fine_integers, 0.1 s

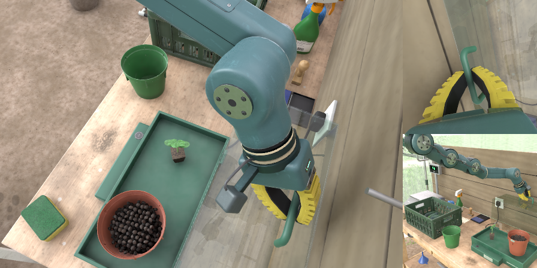R 670 -202 306, 55 -20 -81, -83 -1 -56, 8. Camera 566 -347 733, -16 44 -89, 92 39 3
67047,-20238,30620,-18959,20037,-7972,808

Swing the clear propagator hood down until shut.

67262,-20221,30824,-18948,20030,-7986,732
